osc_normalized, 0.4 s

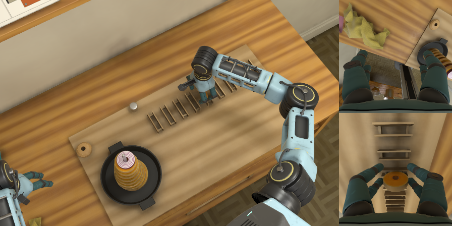R 478 -433 68, 0 0 -100, 93 -36 0, 47, tips 19 -32 131, 19 32 131, -19 36 131, -19 -35 131. L 597 202 293, 0 0 -100, 0 -100 0, 112, tips 19 66 131, 19 -66 131, -19 -66 131, -19 66 131. Base. Camera 145 127 1408, 25 -29 -92, -78 -62 -2

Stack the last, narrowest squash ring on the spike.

[0.111, 0.160, 0.336, 0.262, -0.078, 0.026, 0.14, 0.000, 0.000, 0.000, 0.000, 0.000, 0.000, 0.000, -0.018, -0.004, 0.000, 0.015, -0.001, 0.000, 0.000, 0.000, 0.000, 0.000, 0.000, -1.00, 0.000, 0.000, 0.000, 0.000, 0.000, 0.000, 0.000, 0.000, 0.000, 0.000, 0.000, 0.000, 0.000, 0.000, 0.000]
